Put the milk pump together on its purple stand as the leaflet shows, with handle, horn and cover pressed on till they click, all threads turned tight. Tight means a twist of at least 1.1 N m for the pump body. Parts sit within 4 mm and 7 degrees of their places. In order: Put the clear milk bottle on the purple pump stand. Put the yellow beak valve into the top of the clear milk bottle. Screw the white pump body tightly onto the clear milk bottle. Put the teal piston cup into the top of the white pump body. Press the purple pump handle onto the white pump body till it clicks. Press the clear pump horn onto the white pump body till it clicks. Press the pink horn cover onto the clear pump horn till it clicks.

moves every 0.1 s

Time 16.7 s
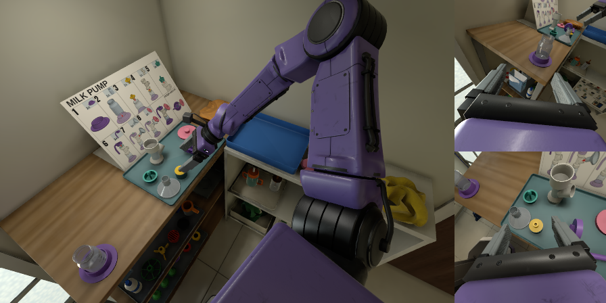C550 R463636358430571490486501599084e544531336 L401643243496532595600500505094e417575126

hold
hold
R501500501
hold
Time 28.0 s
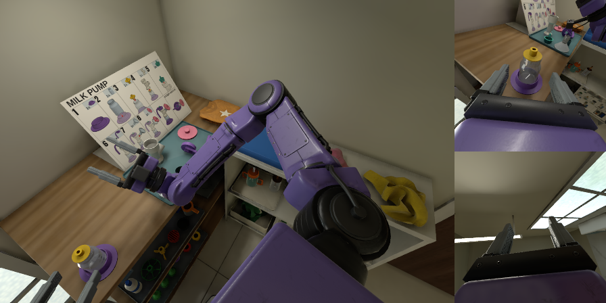C550 R422596330420442515457539418073e526575349 L411643274495533594600500505084e388570164

R505503535445510513500
R505505535445510513506
R505507534446511514500
R505509533447513514500
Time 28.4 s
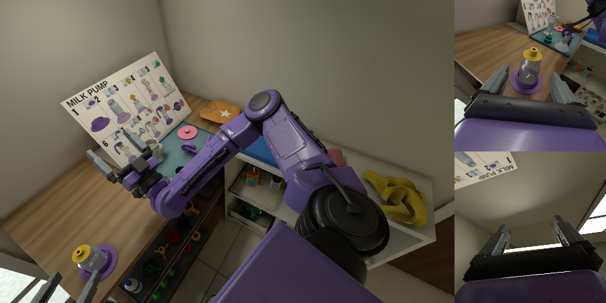C550 R423597341430453554447483417094e524580348 L411644274495533594600500505084e388570164

R506511532448515515500
R506513531448517516500e490507497
R506515530449519516500e491508497
R506516528449519516500e493509497
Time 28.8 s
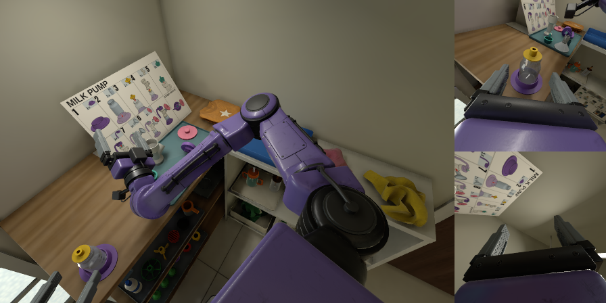C550 R425600351447482583442436449094e521581347 L411643274495533594600500505084e388570164

R506517526449520516500e496509498
R506519525448520516500e498510498
R506520524449522515500e498511498
R506521523450524514500e495511497
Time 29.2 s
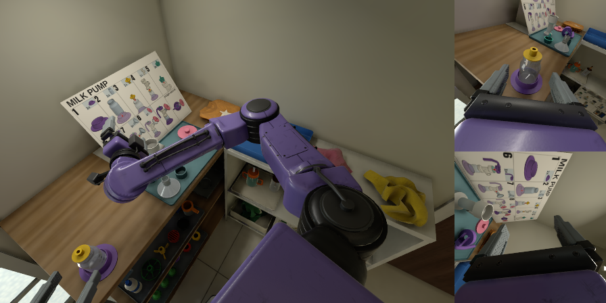C550 R426605360465523591449414502094e520584347 L411643274495533594600500505084e388570164

R506523522451527512500e492510496
R506524520452528511500e490511495
R506525518452529511500e488511494
R505525516452529511500e487513493
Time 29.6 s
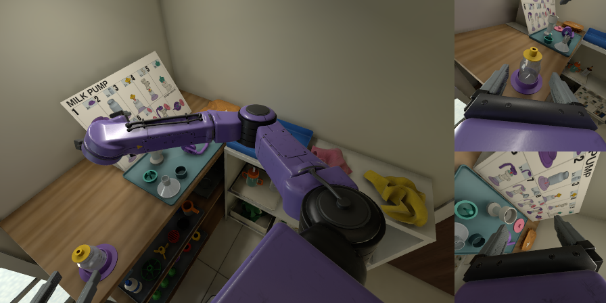C550 R428612366485564576468424557094e517587345 L411643274495533594600500505084e388570164

R505526516453530510500e485512492
R505528517453531508500e482511490
R506530517454531506500
R505530516456530505500
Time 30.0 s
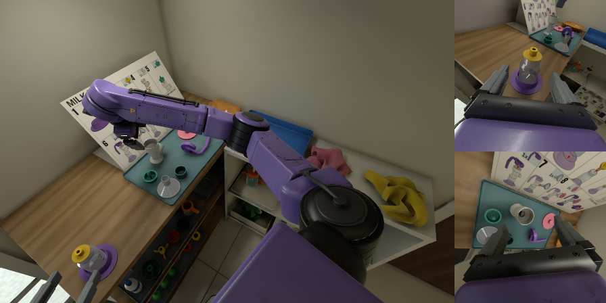C550 R429621372497592539498461592094e512591342 L411643274495533594600500505084e388570164

R505524512466523503500
R503516507
R502507503491507501500
hold
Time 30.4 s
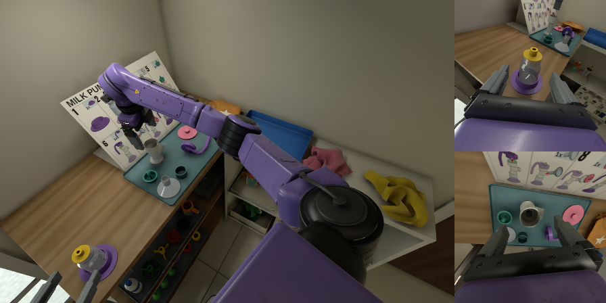C550 R430627374500599510517490598094e507591340 L411643274495533594600500505084e388570164

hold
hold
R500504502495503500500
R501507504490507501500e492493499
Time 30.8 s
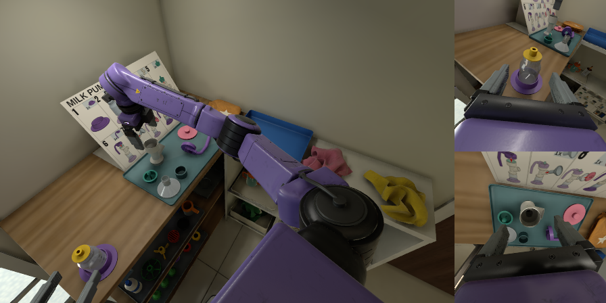C550 R430627375500600510519490598094e507591340 L411643274495533594600500505084e388570164

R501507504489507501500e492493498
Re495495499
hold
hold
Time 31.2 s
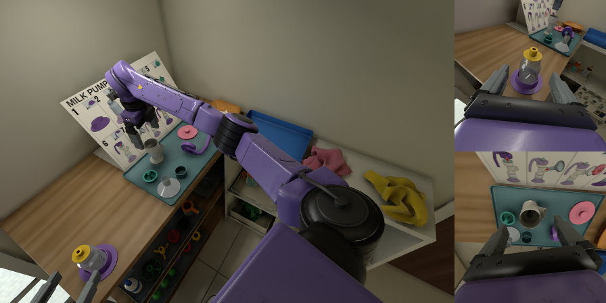C550 R430629376500600500525500597094e505589339 L411643274495533594600500505084e388570164

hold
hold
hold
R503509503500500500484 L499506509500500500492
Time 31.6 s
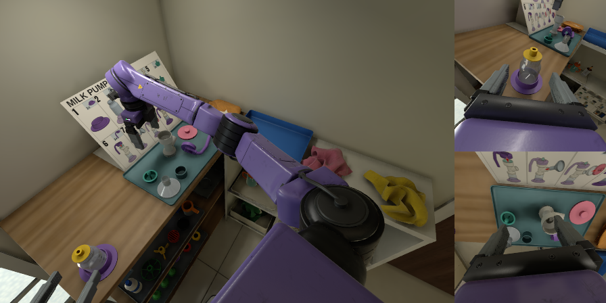C550 R430629376500600500525500597094e505589339 L411643274495533594600500505084e388570164

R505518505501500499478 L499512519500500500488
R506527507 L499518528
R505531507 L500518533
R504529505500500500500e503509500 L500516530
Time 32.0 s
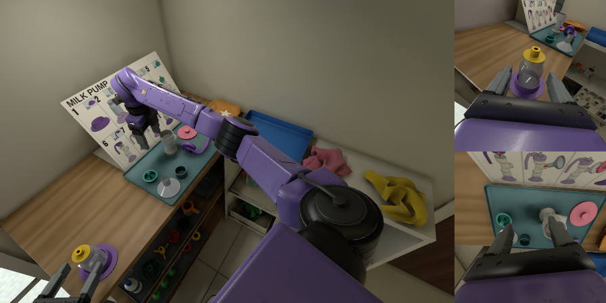C550 R432635377500600500525499597072e506592339 L411648280496533594600500505072e385572174

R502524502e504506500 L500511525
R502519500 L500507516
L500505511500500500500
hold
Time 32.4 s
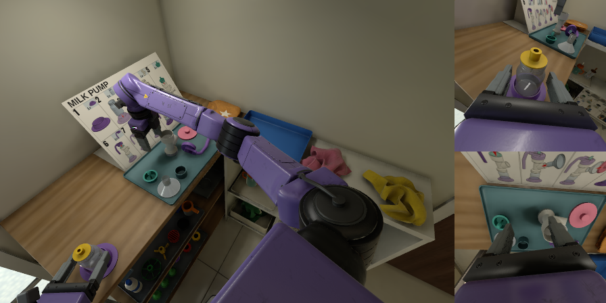C550 R431637379500600504525496597072e506592341 L410650287496532595600500505072e383574184

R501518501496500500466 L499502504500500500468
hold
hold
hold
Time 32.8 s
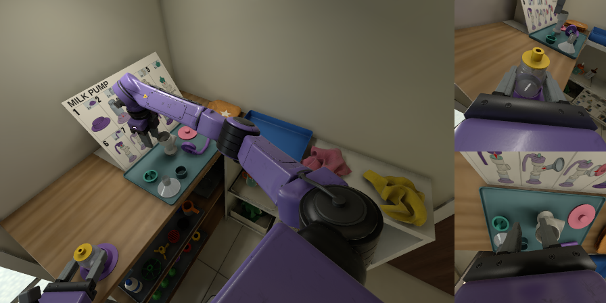C550 R431637379499600505524495597038e506592341 L410651287496532595600500505053e384574184

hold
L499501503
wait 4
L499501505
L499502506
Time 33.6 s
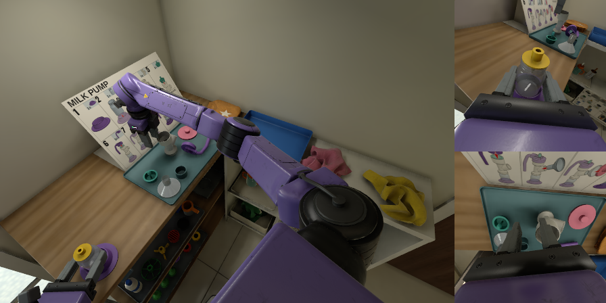C550 R431637379499600504524496597038e506592341 L410650287496532595600500505053e384574184

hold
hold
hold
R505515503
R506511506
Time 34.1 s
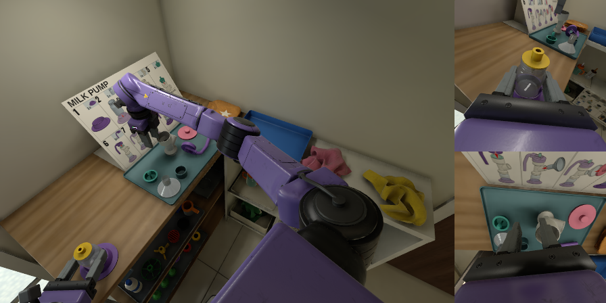C550 R431637379499600504524496597038e506592341 L410650288496532595600500505053e384574185

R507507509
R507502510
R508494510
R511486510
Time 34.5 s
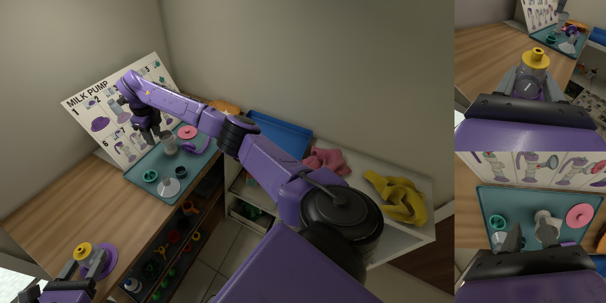C550 R433636381500600502524498597038e507591340 L410650287496532595600500504053e384573184

R515480513
R519478515499500500540
R521483516499500500540
R520488515499500500540
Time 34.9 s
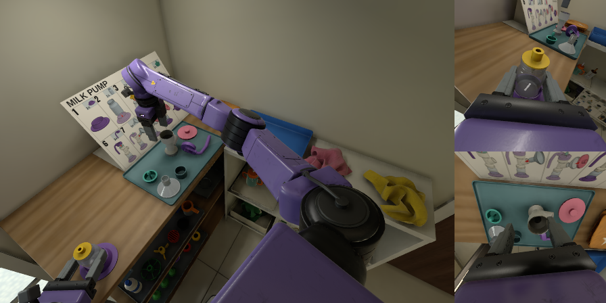C550 R438631385500600501525499597078e510587343 L410650288496532595600500505053e384573183

R514493511500500500516
hold
hold
hold
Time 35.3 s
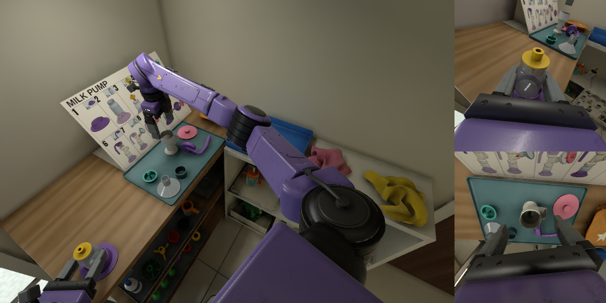C550 R442629387500600501525499597094e512586344 L410650287496532595600500505053e384574183

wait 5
R499501501
hold
hold
hold
R500510500499497500483
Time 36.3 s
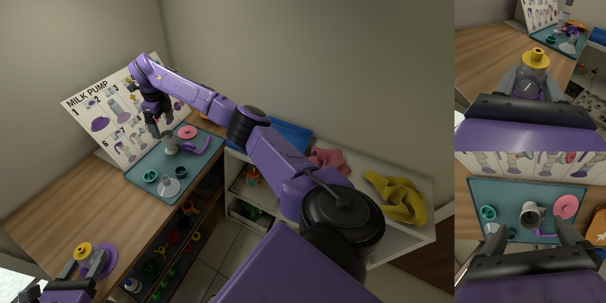C550 R441629388500600501525499597094e512586344 L410650287496532595600500505053e384574183

R501520500499494500478
R501529500499493499500
R501531501
R500528501500497500500
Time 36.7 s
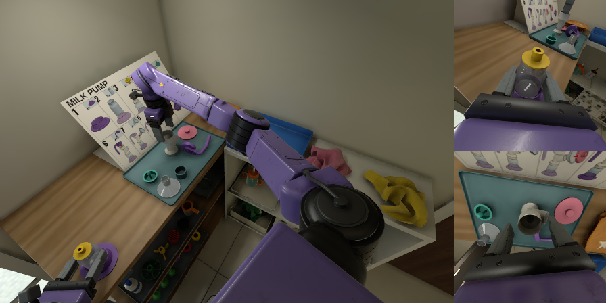C550 R442635388500600500519500598072e512589343 L410650287496532595600500505053e384574183

R500524500
hold
R500509500
hold
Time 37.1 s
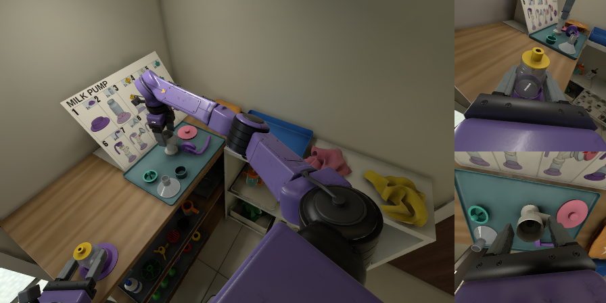C550 R442641388500600500518500598072e512592343 L410650287496532595600500505053e384574183

R500501500500500500466
hold
hold
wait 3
R499489500e498498500
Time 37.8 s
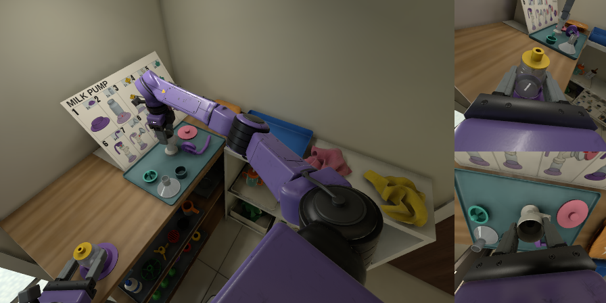C550 R442641388500600500518500598050e512592343 L410650287496532595600500505053e384574183

R498477498500498500500
R496464489501490501500
R493456479502480502500
R490454465503468503500
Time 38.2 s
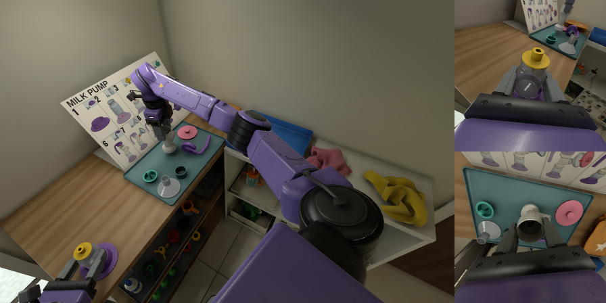C550 R441633385499600501511499599050e514589344 L410650287496532595600500505053e384574183

R487456455503459504500
R484463446504452504500
R483471441504448504500e510493505
R482478438504447503500e505496502
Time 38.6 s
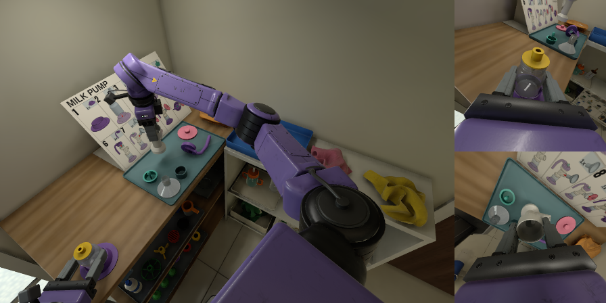C550 R437621371494600504467494594050e519586346 L410650288496532595600500505053e384574184

R482483437504446502500e498498500
R481487436504446501500e494495499
R481490436504445500500e490493498
R481492437504446499500e487491497
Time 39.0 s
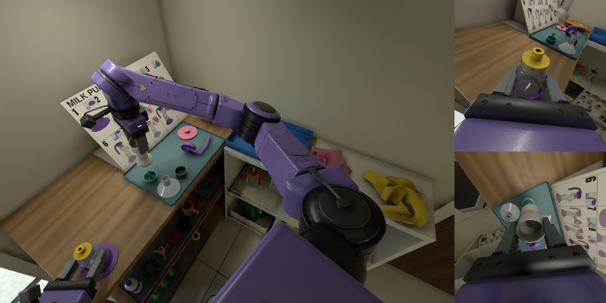C550 R432616352490599504422489561050e518585346 L410650288496532595600500505053e384574184

R481493437504446499500e481491495
R482495438504446498500
R482495438504446498500
R482496438503446497500
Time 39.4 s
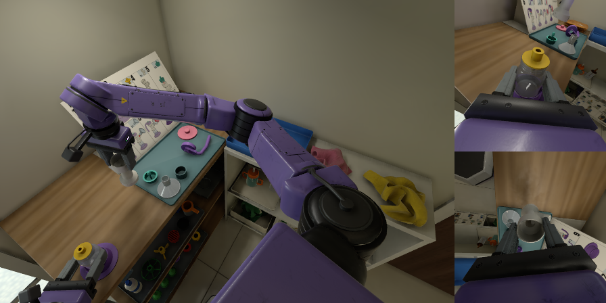C550 R427614333489599503401489509050e512582345 L410651288496532595600500505053e384574184

R482496439503446496500
R482497439502446495500e466485484
R483497440502446494500e464484481
R484497442501448494500e464485479
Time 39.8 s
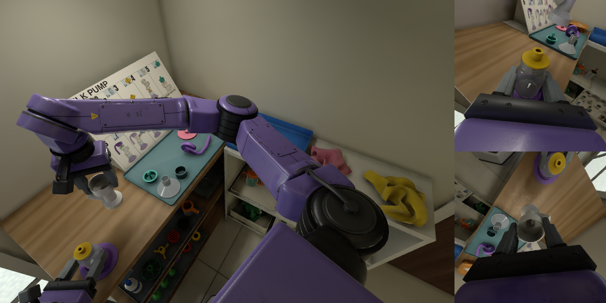C550 R422613316493600501408493460050e503577340 L410650288496532595600500505053e384574184

R485497446501451494500e466484477
R488497455501459495500
R491498465500468496500
R495498479500480498500
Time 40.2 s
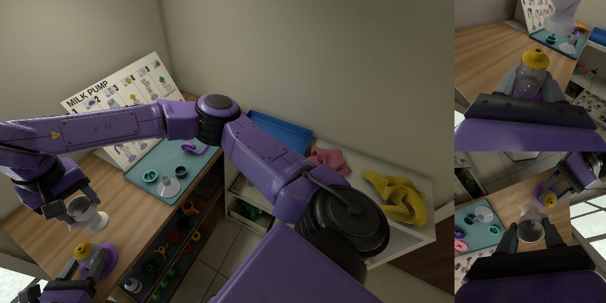C550 R418612299499600500442500419050e493572334 L410650288496532595600500505053e384574184

hold
hold
R499500499
hold
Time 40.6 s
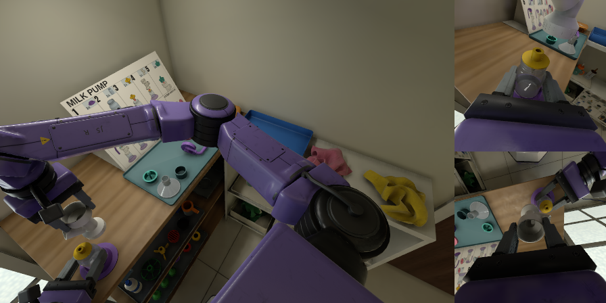C550 R417612296500600500449500414050e492571332 L410650288496532595600500505053e384574183

hold
hold
hold
R494500491500497500500
R488501482500494500500
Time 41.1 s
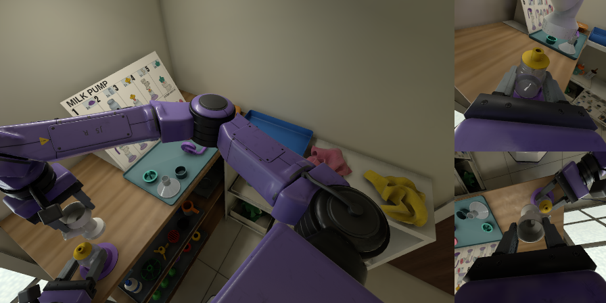C550 R417612296500600500449500414050e491571332 L410650288496532595600500505053e384574183

R483501473500491500500
R480503470500491500500
R484507475500493500500
R489512482500495500500
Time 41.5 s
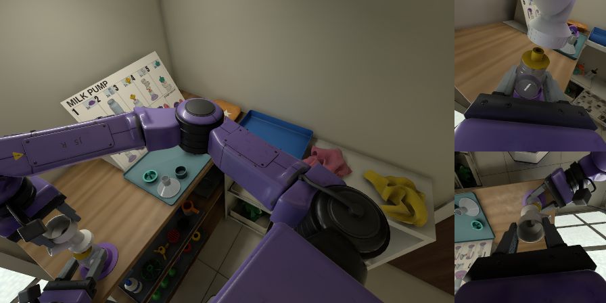C550 R412612287500600500457500410050e485570326 L410650288496532595600500505053e384574184

R494517491
R497520496
R499519499
R500517500
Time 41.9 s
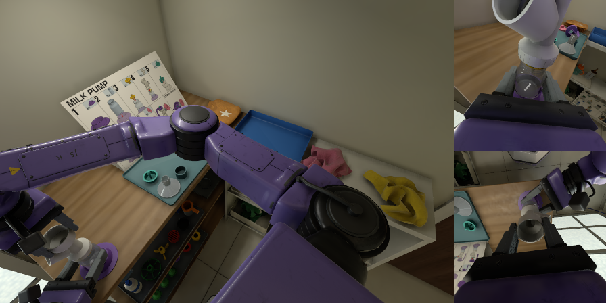C550 R411618285500600500459500409050e484573324 L410650288496532595600500505053e384574183

R500512500
hold
hold
hold
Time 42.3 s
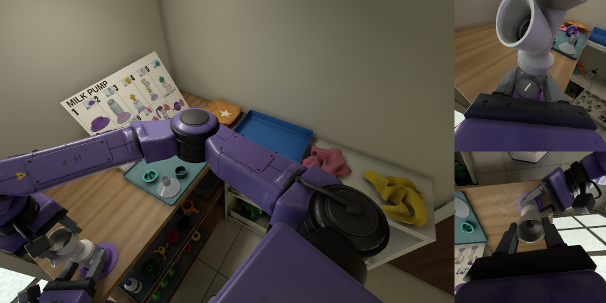C550 R411620285500600500459500409050e484575324 L410650288496532595600500505053e384574183

R499501501500512500500e501507500
R499502501500525500500
R499502501500543500500
R499502501500557500500
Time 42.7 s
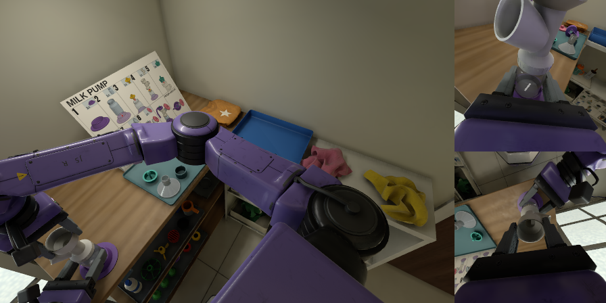C550 R411620285500600500438500422050e484576324 L410650288496532595600500504053e384573183

R499502501500568500500e499517497
R499502501500575500500
R499502501500579499500
R500502501500581499500e498519494
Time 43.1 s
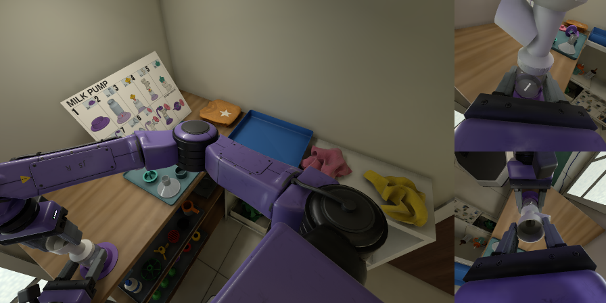C550 R410620285500600500401500486050e484581323 L410650288496532595600500504053e384573183

R500502501500582499500
R500502501500582499500
R500502501499581499500e498521491
R501502501499581499500
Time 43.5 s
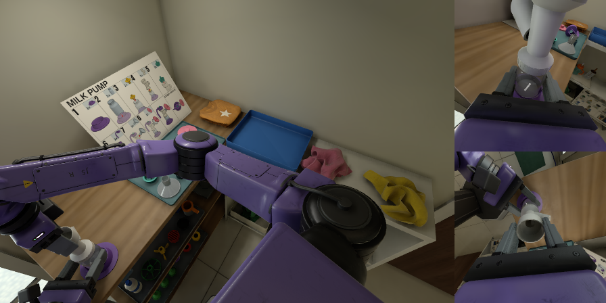C550 R410621285499600501423499564050e483587321 L410650288496533594600500504053e384573184

R501502501499581499500
R501502501499581499500
R501502501498581499500
R501502501498581499500e499512494
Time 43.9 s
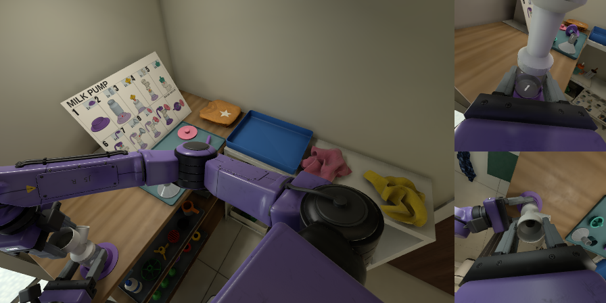C550 R410621285499600501496499600050e483592319 L410651288496533594600500504053e384573184

R501502500498581499500e500507497
R501502500498581499500
R501502499498581500500e500502500
R501502499498581500500
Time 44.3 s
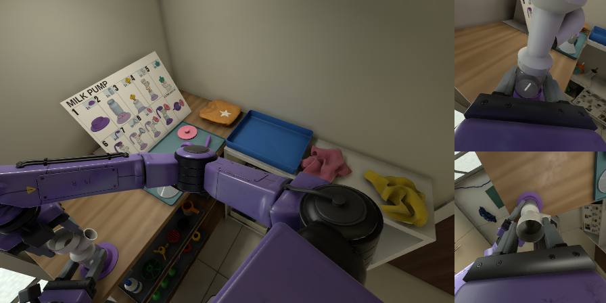C550 R410621286500600501571499570050e482594318 L410650288496533594600501504053e384573184

R501502499498581500500e500502500
R501502499498581500500e501503500
R501502499499581500500e501502500
R501502499499581500500e501503500
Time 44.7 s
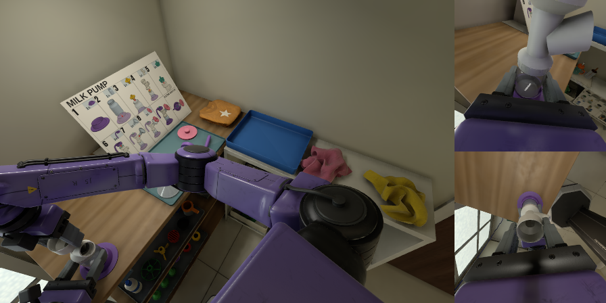C550 R411621286500600501600500504050e482594318 L410650288496532595600501504053e384573184

R500502498499581500500e501502500
R500502499499580500500e500503499
R500502499499576500500e500501500
R500502499499570500500
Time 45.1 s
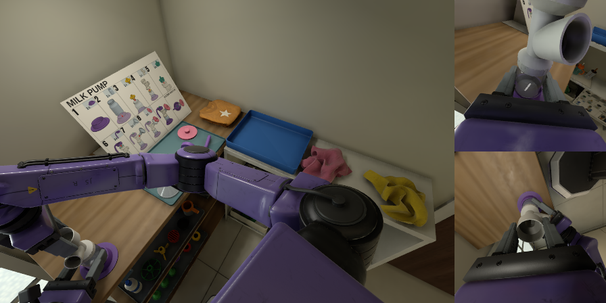C550 R411621285500600500564500423050e483594318 L410650288496532595600500504053e384574183

R500502499500560500500
R500502499500549500500
R499502499500533500500
R500502500499519500500
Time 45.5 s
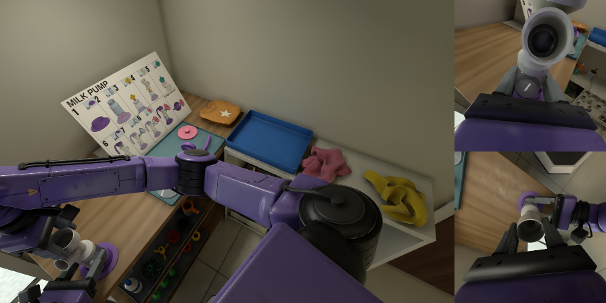C550 R411621285500600500520500402050e482596317 L410650288496532595600500504053e384574183

hold
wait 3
R500500500500500500500
hold
hold
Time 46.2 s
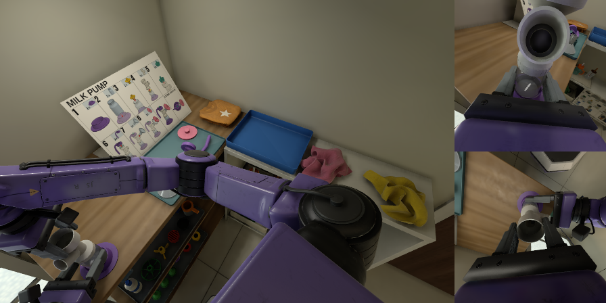C550 R411621285500600500515500401050e483596316 L410650288496532595600500504053e384574183

hold
R499501500500499500516
R499502500500497500500
R499502500500488500500e500493504
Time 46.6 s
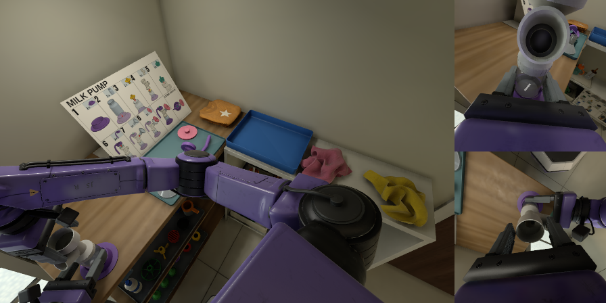C550 R411621285500600500517500401066e483596316 L410650288496532595600500505053e384574183

R500501500500476500500
R500500501500460500500
R500500501500447500500
R500500501500436499500
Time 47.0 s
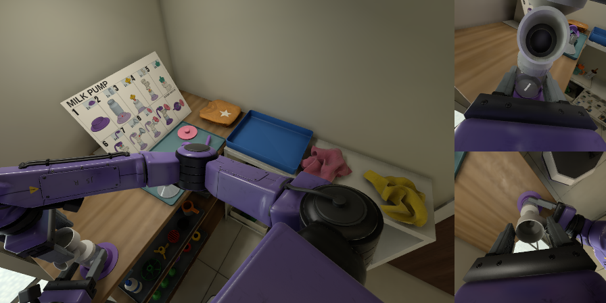C550 R411622285500600500554500416066e483593319 L410650288496532595600500505053e384574184

R500500501499429499500
R500500501499426499500
R500500501499425500500
R499500501499424500500
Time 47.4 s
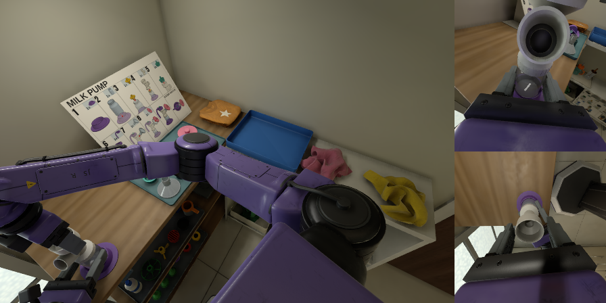C550 R411622285501600500597499477066e483588321 L410650288496532595600500505053e384574184

R499500501500424501500
R499500501500424500500
R499500501500424500500
R499500500499424500500e500485503
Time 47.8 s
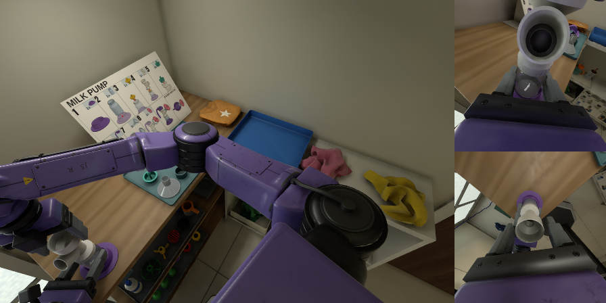C550 R411622285501600500585499553066e484582323 L410650288496532595600500505053e384574184

R499500500499424500500
R499501500499424500500
R499500500500424500500
R499500500500424500500
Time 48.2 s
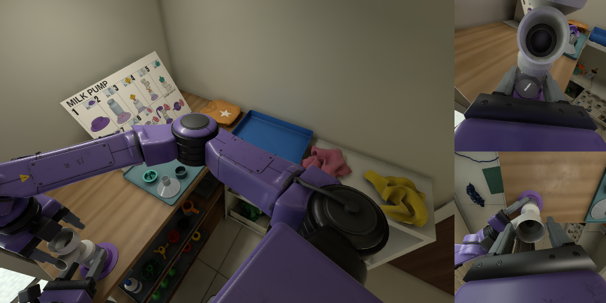C550 R410622285500600500521500598066e484577324 L410650288496532595600500505053e384573183

R499500500500424500500
R499500500499424500500
R500500500499424500500e501488501
R500500500499428500500
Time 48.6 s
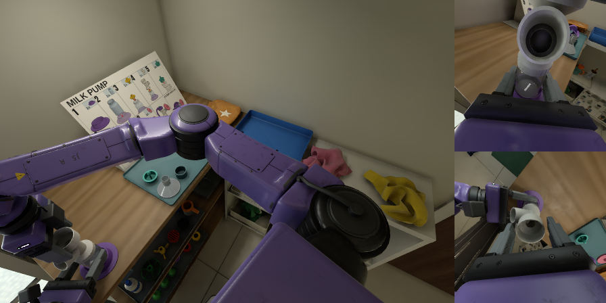C550 R410622285500600500454500589066e484572324 L410650288496532595600500505053e384573184

R500500500499433500500
R500500500500443500500
R500500500500454500500
R500500500500469500500
